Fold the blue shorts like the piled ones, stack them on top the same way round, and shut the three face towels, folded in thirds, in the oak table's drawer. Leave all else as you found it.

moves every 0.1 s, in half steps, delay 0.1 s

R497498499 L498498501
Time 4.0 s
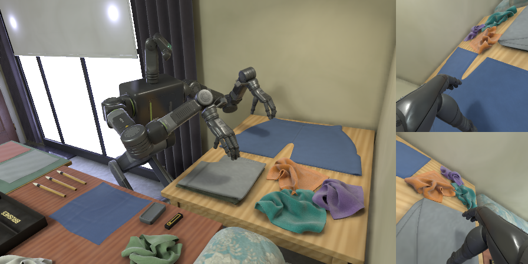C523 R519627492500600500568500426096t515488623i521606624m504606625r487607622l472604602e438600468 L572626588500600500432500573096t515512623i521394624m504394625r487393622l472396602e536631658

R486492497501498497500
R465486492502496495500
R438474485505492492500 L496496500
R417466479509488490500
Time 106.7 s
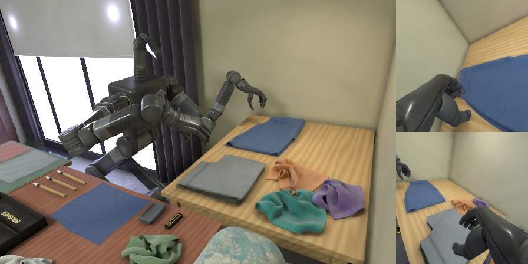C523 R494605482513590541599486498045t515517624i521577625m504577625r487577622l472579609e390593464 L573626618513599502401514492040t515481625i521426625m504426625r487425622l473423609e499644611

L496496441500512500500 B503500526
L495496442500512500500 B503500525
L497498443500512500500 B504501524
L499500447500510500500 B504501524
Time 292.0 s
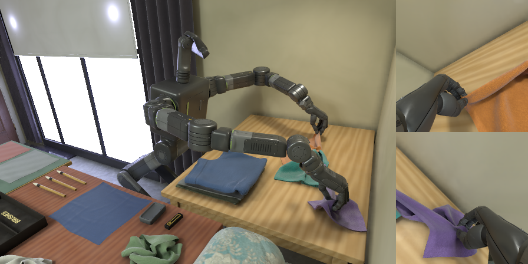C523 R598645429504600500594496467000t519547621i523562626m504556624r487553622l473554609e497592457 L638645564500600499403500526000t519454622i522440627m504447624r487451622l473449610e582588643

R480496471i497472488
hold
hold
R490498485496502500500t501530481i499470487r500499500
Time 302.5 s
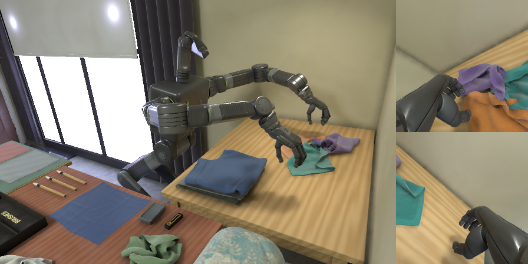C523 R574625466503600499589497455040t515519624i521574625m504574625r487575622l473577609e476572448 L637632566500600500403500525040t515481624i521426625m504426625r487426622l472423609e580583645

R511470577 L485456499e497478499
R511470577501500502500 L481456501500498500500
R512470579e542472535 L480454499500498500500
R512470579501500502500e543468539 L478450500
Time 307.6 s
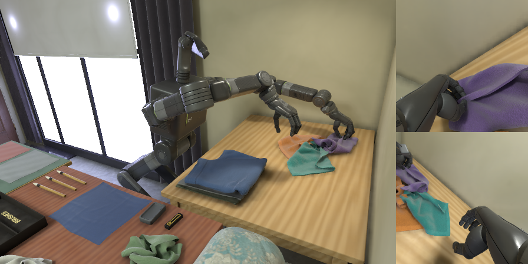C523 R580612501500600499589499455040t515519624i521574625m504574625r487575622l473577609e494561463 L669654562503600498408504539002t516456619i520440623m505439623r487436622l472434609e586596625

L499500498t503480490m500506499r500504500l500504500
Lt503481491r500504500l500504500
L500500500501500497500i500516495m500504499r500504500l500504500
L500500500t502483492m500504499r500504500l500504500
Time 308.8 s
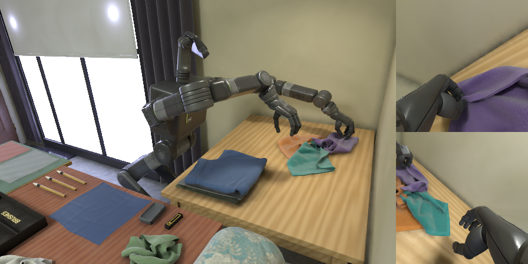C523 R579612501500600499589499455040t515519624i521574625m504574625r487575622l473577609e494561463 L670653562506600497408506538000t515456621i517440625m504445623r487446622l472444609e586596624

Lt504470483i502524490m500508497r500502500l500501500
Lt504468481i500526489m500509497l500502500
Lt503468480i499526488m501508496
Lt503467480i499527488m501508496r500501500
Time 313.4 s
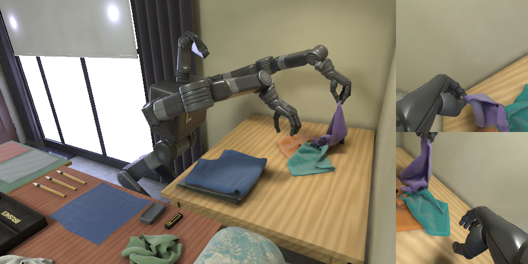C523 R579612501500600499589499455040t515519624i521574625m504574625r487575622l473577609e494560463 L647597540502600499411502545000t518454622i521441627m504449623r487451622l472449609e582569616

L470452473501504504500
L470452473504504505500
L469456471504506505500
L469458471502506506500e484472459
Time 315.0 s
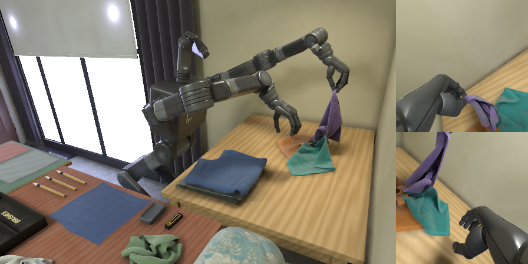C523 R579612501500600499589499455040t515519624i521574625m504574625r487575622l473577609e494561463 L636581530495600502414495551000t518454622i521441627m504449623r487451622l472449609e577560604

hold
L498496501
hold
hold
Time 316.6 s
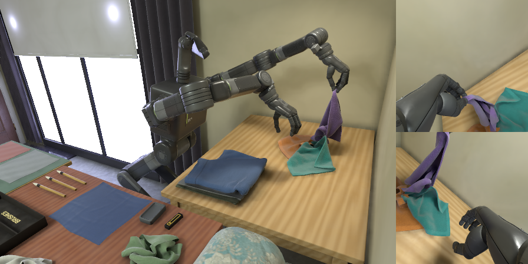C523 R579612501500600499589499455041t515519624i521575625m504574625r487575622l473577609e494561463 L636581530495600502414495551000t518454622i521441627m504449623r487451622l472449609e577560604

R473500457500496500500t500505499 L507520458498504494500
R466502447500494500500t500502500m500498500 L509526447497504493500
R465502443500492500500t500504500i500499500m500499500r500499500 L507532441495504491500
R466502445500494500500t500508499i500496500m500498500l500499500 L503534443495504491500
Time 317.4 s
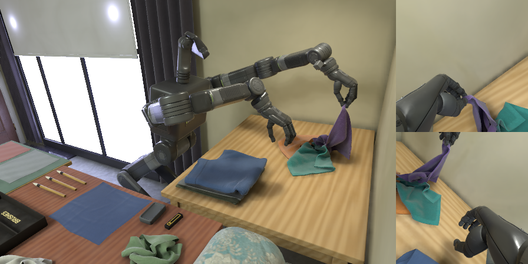C523 R569614482501600500593499462034t515524624i521573626m505573625r487573622l473575609e478565451 L639593511504600497417505555000t518454622i521441627m504449624r487451622l472449609e577566593

R472502455500496500500 L482542453496504495500
R473504459500496500500m499499500 L483544455496504495500
R474504461500494500500 L483546455496504495500
R477504462 L481546458496504495500e496520480
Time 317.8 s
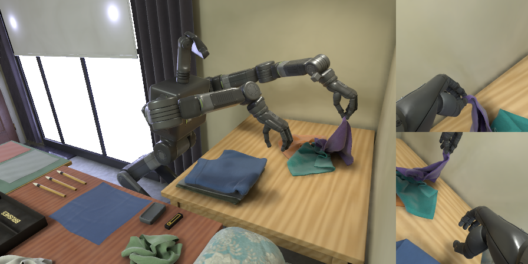C523 R563615474501600500594499465035t515522624i521572626m504571625r487572622l473574609e470567447 L636602502508600495418509557000t518454622i521441627m504449624r487451622l472449609e577571589

R478504466500496500500 L478548461496504495500
R479504467500496500500t500501501i500499500r500499500 L477548462496504495500
R479504469500494500500 L475550464
R480504471t500501500m500499500l500499500 L476550466497502499500i498530486
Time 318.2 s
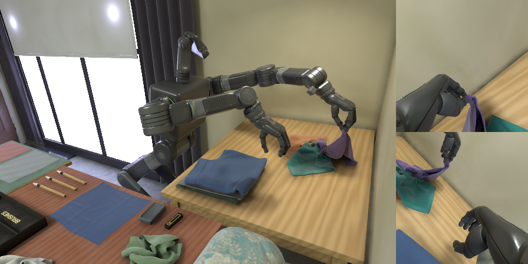C523 R559616466501600500595499468034t515522625i521571626m504571625r487572621l473574609e461571444 L631613493511599492420513559000t518454622i521441627m504449624r487451622l472449609e577576585

R484504474500496500500 L473550470
R484504476500496500500 L471552470500504500500l500501500
R485504478500496500500 L469552476
R486504480498496501500 L470552477500504500500e495522483
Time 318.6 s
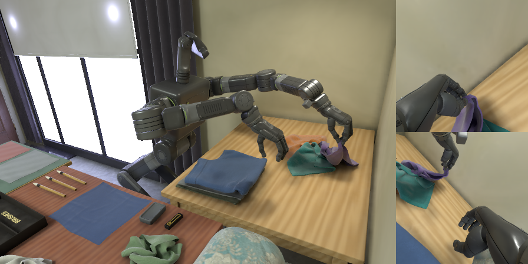C523 R556617461501600500596499471033t515523624i521571626m504571625r487572621l473573609e458573443 L627622487511599492421513560000t518454622i521441627m504449623r487451622l472449609e576580582

R487504484498496501500 L469552482e497520486
R490504487500496500500 L470552484e497522486
R491504488 L469554491501502502500e498524490
R493502492 L466552494501504504500
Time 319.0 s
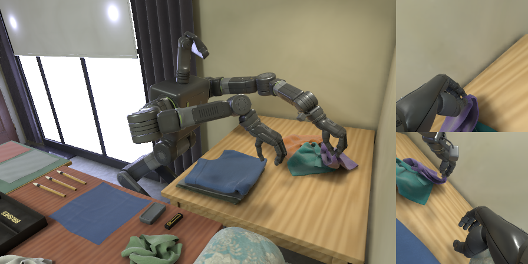C523 R554619457501600500596499473033t515523624i521571626m504571625r487572621l473573609e454575442 L620634483510599492422513561000t518454622i521441627m504449623r487451622l472450609e576585579

R493502494 L463552499504506505500
R494502496 L461552504504504505500
R497502497 L466544507503504503500
R497500499 L472534506
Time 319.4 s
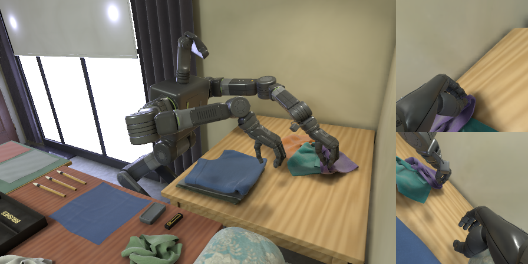C523 R553620456501600500596500473033t515523624i521571626m504571625r487572621l473573609e452576442 L614643483507600494424510564000t518454622i521441627m504449623r487451622l472450609e576588579

L483516507501502502500
hold
hold
hold
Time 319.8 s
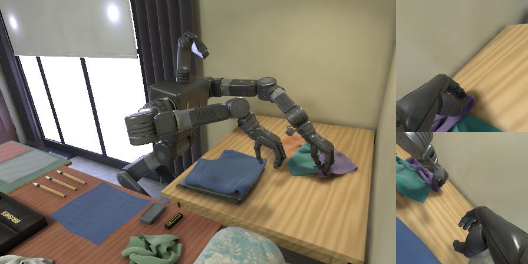C523 R553620455501600500596499473033t515523624i521571626m504571625r487572621l473573609e452576442 L611646483506600494424509565000t518454622i521441627m504449623r487451622l472450609e577590581

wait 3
R501496504 L501498504
R502496506
hold
hold
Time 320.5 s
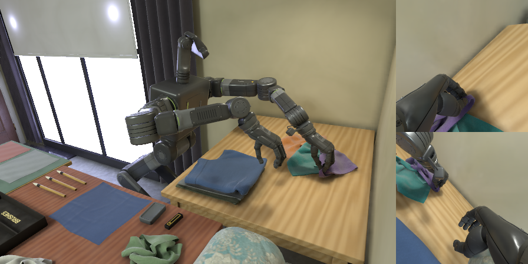C523 R553620456501600500596499473033t515523624i521571626m504571625r487572621l473573609e452576442 L612647484506600494424508565000t518454622i521441627m504449623r487451622l472450609e577590581

hold
L496486500500498500500t503467479i498529486
L496470500t501475486i499524490m501505497r500498500l500498500
L494448502501494502500t498498498i499508496m500495500r500492500l499492500
L494436511503492503500t497508502i501504498m500494502r500492500l500493500e496462500
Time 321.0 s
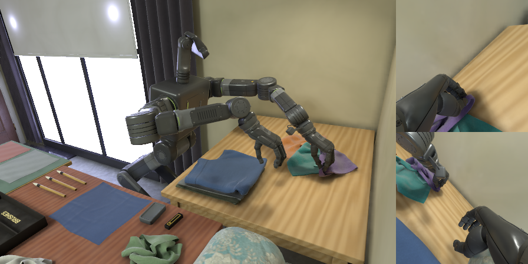C523 R553620456501600500596500473033t515523624i521571626m504571625r487572621l473573609e453576442 L611645483506600494424508564000t518454622i520440627m504449623r487451622l472449609e577589580

L494432517503490503500t498517503i503498499m500488503r501492499l500488500e497458503
L492436524503490503500t497524503i502491499m501483502r500489500l500486500e499462509
L495444530501492504500t498522501i501485499m500484500r500485500l499486500e504468520
L496450534501494502500t500501500i500499500m500501500r500497500l500499500
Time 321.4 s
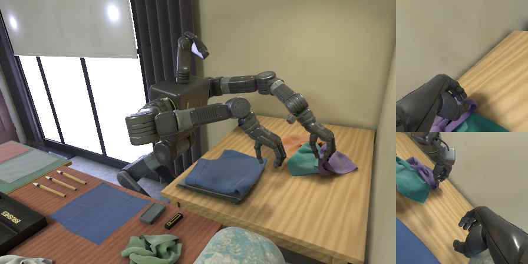C523 R553620456501600500596499473033t515523624i521571626m504571625r487572621l473573609e453576442 L610633486505600497420506560017t515469624i521438625m504437626r488440621l472436610e576582581

L500456543501494502500t500498499i499500500m500501499r500497500l501499500
R499498503 L503458551501492502500t501500500i499498501m500498500r500495500l501496500
L506460560501492502500t500504500i500495500
L506464566501494502500t500502500i500498500m500498500r500498500l500497500
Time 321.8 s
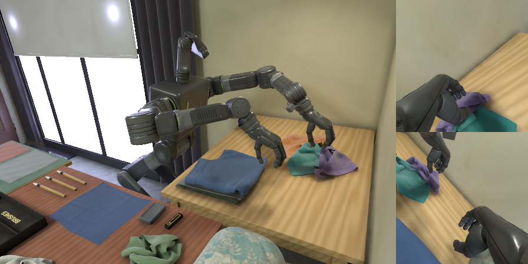C523 R553620456501600500596500473033t515523624i521571626m504571625r487572621l473573609e453576442 L610623494503600497417504555031t515476624i521431626m504430625r487430622l473428610e579575590

L509468572500494500500t500501500i500499500m500499500r500499500l500499500
L510474575501494502500e512482564
L510480569501494502500
L507486557
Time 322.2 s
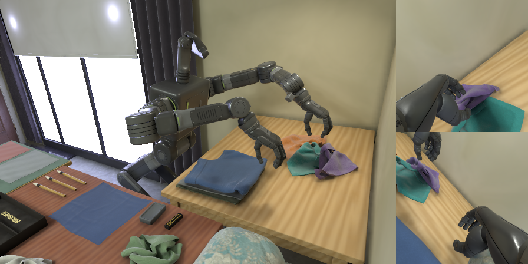C523 R553620456501600500596499473033t515523624i521571626m504571625r487572621l473573609e452576442 L612618506503600497415504552034t515478624i521429626m504429625r487428622l473426610e581573600

L502494533
L501496514
hold
hold
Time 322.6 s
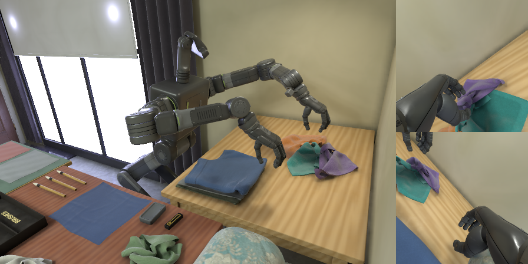C523 R553620456501600500596499473033t515523624i521571626m504571625r487572621l473573609e452576442 L613617513503600498414503551034t515478624i521429626m504428625r487428622l473426610e582572607

hold
B499499504
B496494517
B491488536
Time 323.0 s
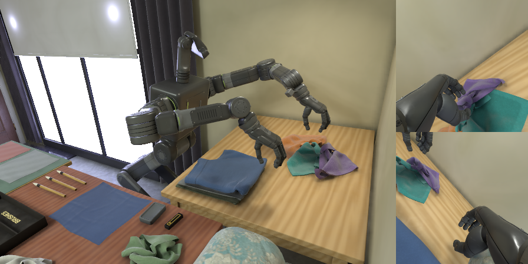C523 R554620456501600500597500474033t515523624i521571626m504571625r487572621l473573609e453576442 L613617514502600498414503550034t515478624i521429626m504428625r487428622l473426610e582572607

B487482553
B485479563
B484477566
B484478564
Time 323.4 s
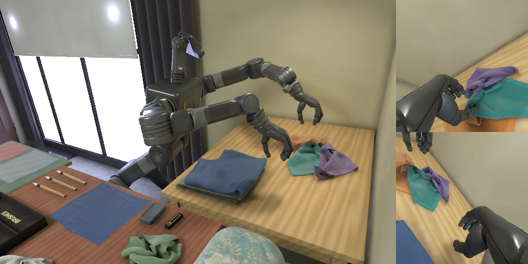C523 R563619468501600500599499489033t515523624i521571626m504571625r487572621l473573609e464576438 L613617534503600498407503536034t515478624i521429626m504428625r487428622l473426610e570571619

B486481556
B490486543
B494492525
hold
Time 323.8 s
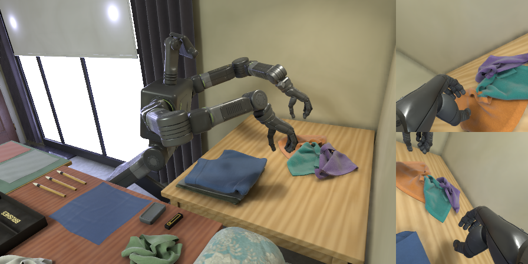C523 R570620480501600500600499504033t515523624i521571626m504571625r487572621l473573609e479576436 L609617553503600499402503522034t515478624i521429626m504428625r487428622l473426610e551572633

hold
hold
hold
hold
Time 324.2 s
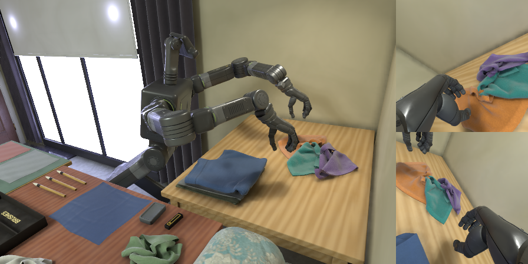C523 R570620481500600500600500504033t515523624i521571626m504571625r487572621l473573609e479576436 L610617554503600499402503522034t515478624i521429626m504428625r487428622l473426610e551572633

hold
hold
hold
L494500517500498500500
L486502536500496500500
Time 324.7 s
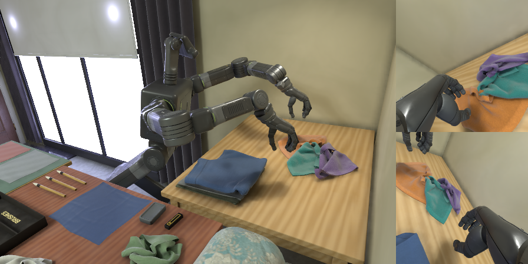C523 R570620480501600500600499504033t515523624i521571626m504571625r487572621l473573609e479576436 L609617554503600499402503522034t515478624i521429626m504428625r487428622l473426610e551572633

L479504557501494502500
L476506570501494502500
L474508577501492502500
L472508577501492502500e477502567
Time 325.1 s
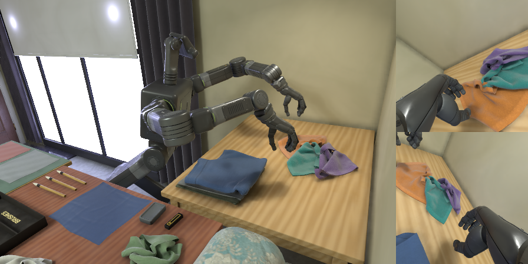C523 R570620480501600500600499504033t515523624i521571626m504571625r487572621l473573609e479576436 L605619566502600499402502518034t515478624i521429626m504428625r487428622l473426610e549573645

L472508577501492504500e475502563
L473508575501492504500e474502560
L477508563
L482504548501496502500
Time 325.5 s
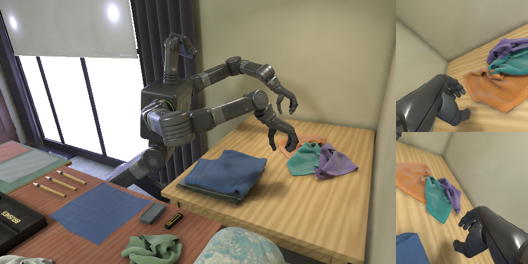C523 R570620481501600500600499504033t515523624i521571626m504571625r487572621l473573609e479576436 L600620580501600500401501513034t515478624i521429626m504428625r487428622l473426610e544573657

L489502528
hold
hold
hold
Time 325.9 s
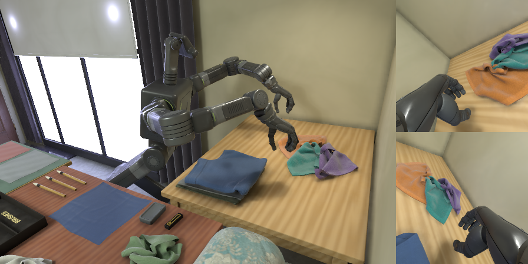C523 R570620481500600500600500504033t515523624i521571626m504571625r487572621l473573609e479576436 L599621584500600500401500512034t515478624i521429626m504428625r487428622l473426610e542574660

hold
hold
B501500499
B508500493
B518499484
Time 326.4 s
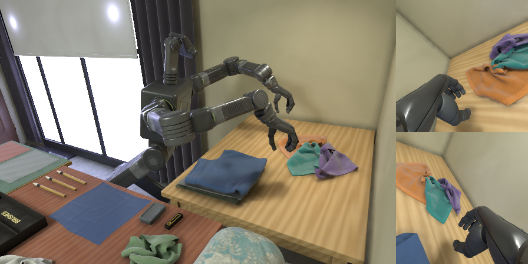C523 R570620480501600500600499504033t515523624i521571626m504571625r487572621l473573609e479576436 L599621583500600500401500512034t515478624i521429626m504428625r487428622l473426610e542574659

B524498479
B521498483
hold
hold
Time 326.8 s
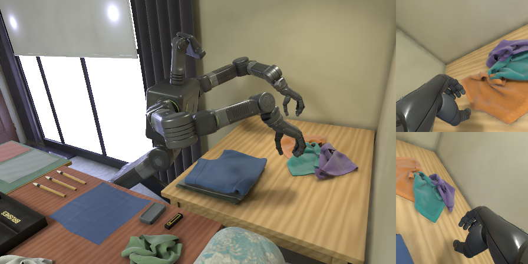C523 R575621471500600501600500499033t515523624i521571626m504571625r487572621l473573609e480576433 L609622572499600501401499517034t515478624i521429626m504428625r487428622l473426610e554574652

hold
hold
hold
hold
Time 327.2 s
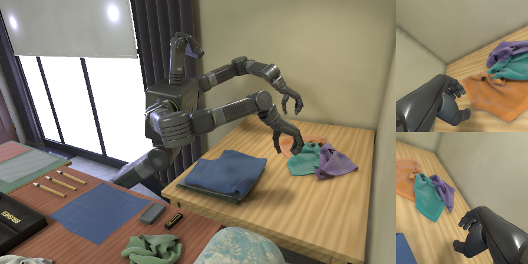C523 R573619472501600500600499499033t515523624i521571626m504571625r487572621l473573609e480576432 L607621574500600500401500517034t515478624i521429626m504428625r487428622l473426610e555574652

hold
hold
hold
hold
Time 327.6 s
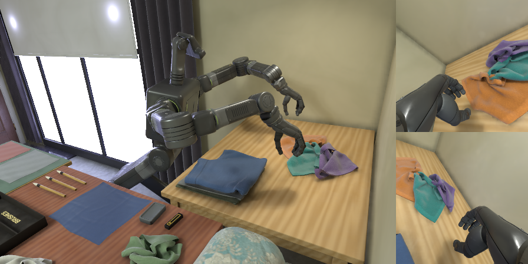C523 R573620472501600500600499499033t515523624i521571626m504571625r487572621l473573609e480576432 L608621573500600500401500517034t515478624i521429626m504428625r487428622l473426610e555574652

hold
R508504514r500499500l500499500 L522500502500502500500m500501500r500501500
R518508530i500499500 L548502503t500499500i500501500l500501500
R528516545499502498500t500501500 L578506506500504500500
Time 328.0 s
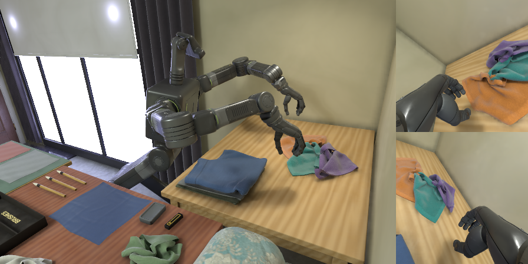C523 R574620473501600500600499499033t515523624i521571626m504571625r487571621l473573609e481576432 L610621573500600500402500517034t515478624i521429626m504429625r487428622l473426610e555574652

R534524553 L591512508500506500500i500502500r500501500
R532532554499504498500 L593520507500506500500t500499500i500501500m500501500e519518465
R530536550t500499500 L589526504499506498500r500501500e520516458
R527538541500502496500t500501500m500499500 L582532500499506498500
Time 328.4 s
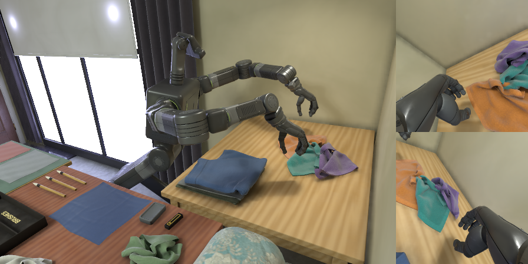C523 R581625483501600500600499497032t515524624i521570626m504571625r487571621l473573609e490576436 L628624574499600501402499521032t515477624i521430626m504430625r488429622l473427610e558577646

R523542536500502496500 L575536499499506498500t500499500m500501500r500501500l500501500
R519546527t500501500 L567540495500506500500
R518550523499502498500 L560546494500506500500
R515556518499502496500 L553560492501506502500
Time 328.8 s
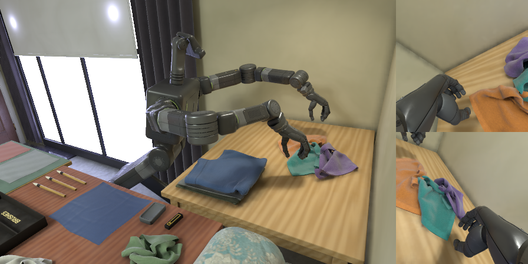C523 R586636490503600500600497496031t515524624i521570626m504570625r487571621l473573609e499579441 L644633574499600501403498525030t515476624i521430626m504431625r488430622l473428610e563583635

R513560512 L546570493501504502500
R509556507500500496500 L536568493501504502500
R506544504e514518508 L524556495501502502500
R501524502 L510532498500502500500
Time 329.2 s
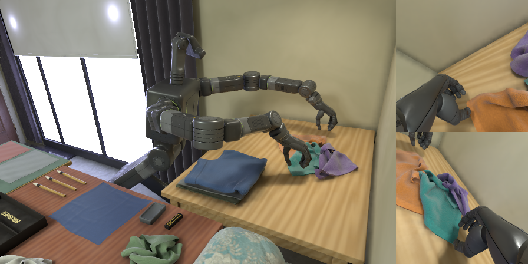C523 R589646491505600500600495496031t515524624i521570626m504570625r487571621l473573609e501584442 L651645572497600501404496528030t515476624i521430626m504431625r488430622l473428610e565590627

L502510499
hold
hold
R498498501
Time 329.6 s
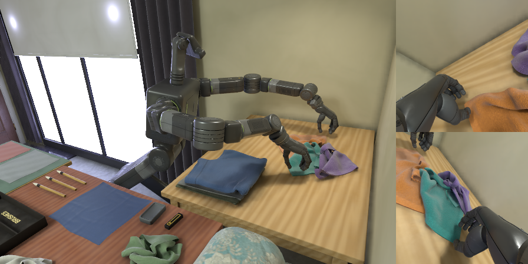C523 R589648492506600500600494496031t515524624i521570626m504570625r487571621l473573609e502584442 L652648572497600501404497528030t515476624i521430626m504431625r488430622l473428610e565593624

hold
hold
R497498499
L497498499
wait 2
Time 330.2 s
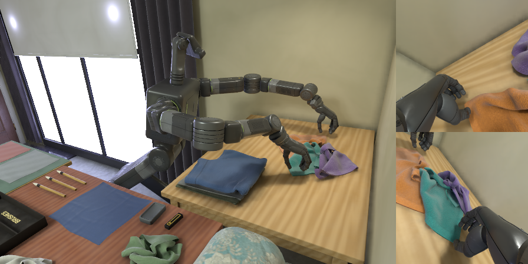C523 R589648491506600500600494496031t515524624i521570626m504570625r487571621l473573609e502584442 L652648572497600501404497528030t515476624i521430626m504431625r488430622l473428610e565593623

hold
R498502501 L496502501
R498508501 L496506501
R498516501 L496514501
R498520501 L498518501
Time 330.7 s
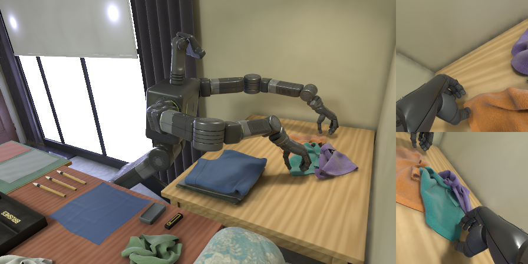C523 R589649491506600500600494496031t515524624i521570626m504570625r487571621l473573609e502585442 L652649572497600501404497528030t515476624i521430626m504431625r488430622l473428610e565593624

R498522501 L498522501
R498520501 L498520501
R498516501 L496516501
R498512501 L498510501
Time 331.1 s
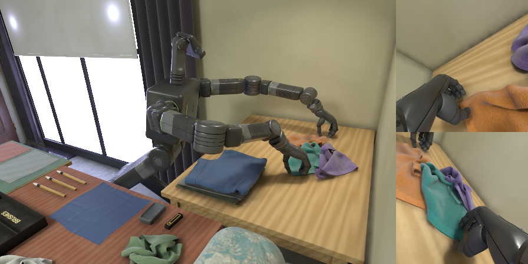C523 R589654491506600500600494496030t515524624i521570626m504570625r487571621l473573609e503587442 L652654572497600501404496528030t515476624i521430626m504431625r488430622l473428610e565596623

R498506501 L498506501
hold
hold
R500506500t500503500i500497499m500499500r500495500l500495500 L496504501t500498500i500502500m500501500r500505500l500505500
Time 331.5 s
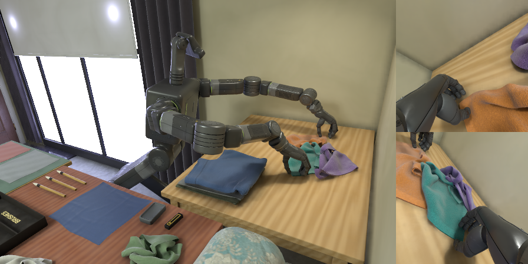C523 R589654491506600500600494496030t515524624i520570626m504569625r487571621l473573609e503588442 L652654572497600501404497528030t515476624i521431626m504431625r488430622l473428610e565596623

R501506502t501514497i500491498m500496499r500493500l500493500 L494504500501500502500t500491498i500506499m500502499r500506500l500507500
Rt503529491i500484496m501492498 Lt502480494i500512497m500505498
R502506499499500498500t505540481i500478492m501489496r500496500l500496500 L496504501501500502500t502476492i499513496m500507498r500503500
Rt504530484i500481493m500490497r500496500l500496500 L494502502501500502500t504471487i499516494m500509497r500502500l500502500
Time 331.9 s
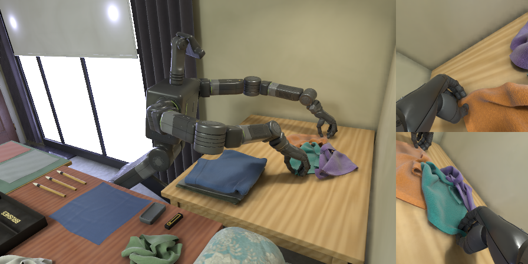C523 R589654492506600500600494496004t517543620i521560623m504563623r487564621l473566609e503588443 L651655572496600501404496528011t516463621i521439624m504434624r488436622l473434610e565596623

R500502500499500498500t503522488m500493498r500496500l500496500 Lt504474486i499516494m500510497r500503500l500503500
Rt502520490l500497500 L494498502501500502500t504475487r500503500
R501502502499500498500i497482494m500494499r500497500l500497500 L494500502501500502500t504475486i500518493m500506498r500504500l500503500
R500504500501500497500r500496500l500497500 L494500502501500504500t504475486i500519493m501507498r500504500l500504500
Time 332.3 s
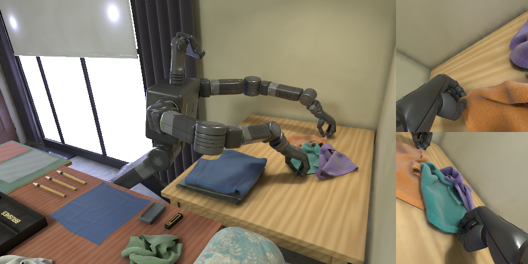C523 R590654491507600499600493496000t517546619i523560624m504558622r487560621l472562609e503588443 L651655572495600502404495528000t516455620i520440624m504441622r488439622l473437610e565596623

R502504499t503522488i498480492m500493498l500497500 Li499520492r500504500
R501504497499500498500t503522488i500480492r500497500l500497500 L494500500501500504500t503475485i498521492m501507498l500503500
R502504499499500496500t504524487i500479492m501493498r500498500l500497500 L494502502501500504500t503473485i499522492m500508498r500502500l500503500
Rt504526485i498478491m501492497r500498500 L494502502502500506500t504472484i499523491r500502500
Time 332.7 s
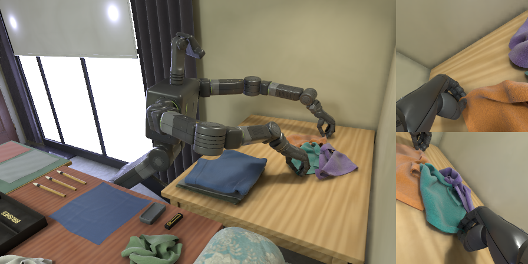C523 R591654491510600500599490496000t517546620i522559625m504557623r487556622l472558609e503589442 L650654572493600502404493528000t517455620i521440624m504443623r488444622l473442610e565596623

R499504503500500496500r500498500l500498500 L494502500500500506500t502471483m500508497r500502500l500502500
R498504501t501523488i493481493r500498500l500498500 Lt501475486i491517493r500503500l500503500
Rt500520490i490485494m500495498r500498500 Lt500480490i491515494m501505498
Rt500517492i491486494m500495499r500498500l500498500 Lt500484493i492514495m501504499r500502500
